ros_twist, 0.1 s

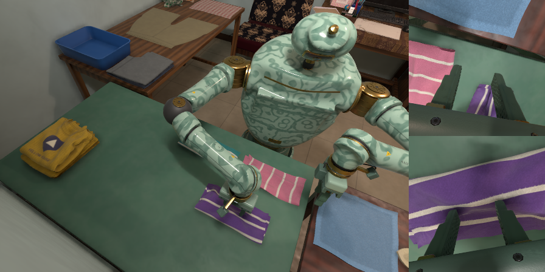R 557 -114 797, 0 0 -100, -19 -98 0, 48. L 483 125 911, 18 0 -98, 98 -12 18, 41. Base. Camera 879 -147 1541, -62 -17 -77, -30 95 3

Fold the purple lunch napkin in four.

right_twist: {linear: {x: -0.002, y: 0.003, z: -0.055}, angular: {x: 0.00, y: 0.00, z: 0.00}}
right_gripper: {position: 0.048}
left_twist: {linear: {x: 0.000, y: 0.000, z: 0.000}, angular: {x: 0.00, y: 0.00, z: 0.00}}
left_gripper: {position: 0.041}
cmd_vel: {linear: {x: 0.000, y: 0.000}, angular: {z: 0.00}}
